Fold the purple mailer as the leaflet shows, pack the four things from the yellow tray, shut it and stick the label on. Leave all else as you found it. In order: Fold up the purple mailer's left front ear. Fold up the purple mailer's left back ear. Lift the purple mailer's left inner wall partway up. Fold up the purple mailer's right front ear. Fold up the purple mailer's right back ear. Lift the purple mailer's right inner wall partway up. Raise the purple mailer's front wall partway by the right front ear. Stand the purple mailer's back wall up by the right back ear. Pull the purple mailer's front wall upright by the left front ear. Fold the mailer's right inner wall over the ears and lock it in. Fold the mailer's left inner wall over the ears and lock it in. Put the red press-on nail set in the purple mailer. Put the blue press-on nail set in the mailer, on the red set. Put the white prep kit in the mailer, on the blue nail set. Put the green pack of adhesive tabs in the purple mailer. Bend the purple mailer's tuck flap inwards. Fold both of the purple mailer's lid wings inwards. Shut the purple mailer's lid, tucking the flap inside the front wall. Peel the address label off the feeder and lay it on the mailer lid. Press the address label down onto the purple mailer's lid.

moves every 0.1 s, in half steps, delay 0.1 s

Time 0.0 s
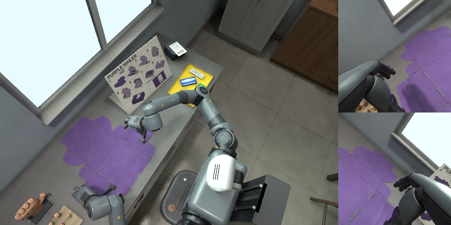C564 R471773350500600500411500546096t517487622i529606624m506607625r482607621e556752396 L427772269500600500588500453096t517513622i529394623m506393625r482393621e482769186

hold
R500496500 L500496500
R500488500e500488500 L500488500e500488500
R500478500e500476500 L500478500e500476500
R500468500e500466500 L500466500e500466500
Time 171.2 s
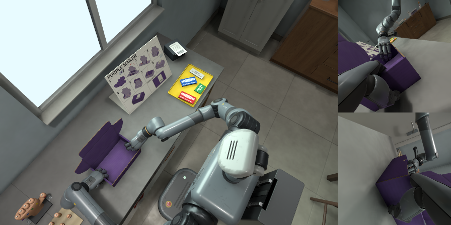C564 R463804338444582511452479415005t517535623i524556624m506558624r486559621e583752379 L430804292513597520446524419003t517460622i525441625m506441625r486440621e479749217

L499516502t502483493
L499516502i499512496m500508496
L497516501t502484494r500505498
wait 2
R507532504t501507498i500496499m500499500r500499499 L497518501
R508524503t500499500i500499500m500499500r500499500 L497520501
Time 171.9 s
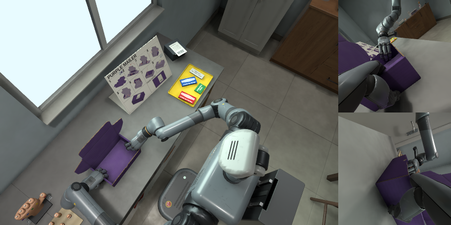C564 R463804338444582512452480415005t517535623i524556624m506558624r486559621e583752379 L430805292513597520446524419004t517461622i525441625m506441624r486440621e479749218

Ri500501500m500501500r500501500 L499522502
R506524502t500498500i500501500m500502500r500502500 Lt503482493i499512495m500507497r500503499
R505522504t500498500i500502500m500503500r500503500 L498520499
R506512502t500497500i500503500m500503500r500503500
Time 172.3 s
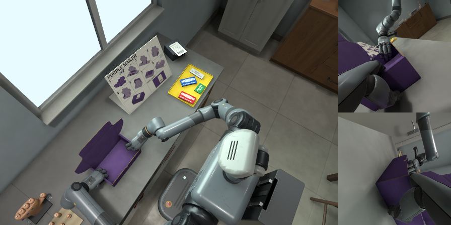C564 R463804338444582513452480414009t517533623i524558625m506560624r486561621e583752378 L430805292513597520446524420003t517461622i525441625m506440625r486440621e479749218

R511468498t500491500i501512499m500508500r499509500
R516414495t500486500i502516499m500514500r499509499
R522384503503498503500t500482500i502518499m500515500r499513500
R537394523501498496500t500481500i502519500m500516500r499516500
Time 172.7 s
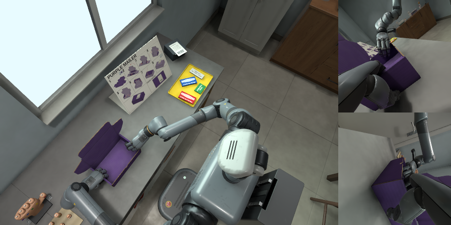C564 R467791338443581514452482414031t517523623i526571624m506570624r485569621e588749382 L430805292513597520446524420003t517460622i525440624m506440625r486439621e479749218

R558434553498498489500t500481501i502518501m500518501r498521500e552434553
R576476581497498484500t500483500i502516500m500519500r498520500e570414555
R584498594496500482500t500489500i501510500
R585504599496500482500
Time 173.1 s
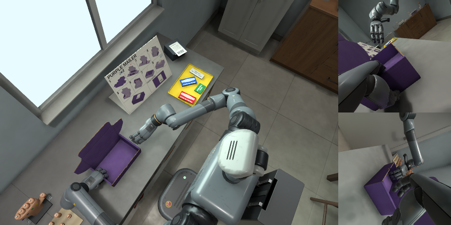C564 R481779351450585513452485414075t517501624i528592625m506592625r483593621e602731393 L430805292514597520446525420003t517460622i525440624m506440625r486439621e479749218

R585506597496498480500m500502500
R585506599496498480500 L499522502
R587506599494500479500
R587506599494500479500
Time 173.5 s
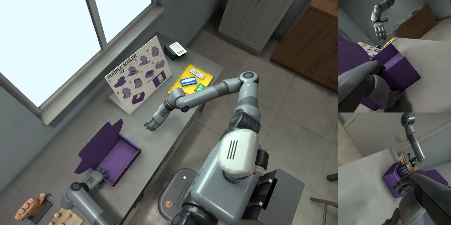C564 R501780371462592511451490413082t517497624i528595624m506596624r483596621e614709397 L430805292514597520446525420003t517460622i525440624m506440625r486439621e479749218

R585504599496500480500
R583504598496498480500
R583506598494498479500
R585506599494500479500
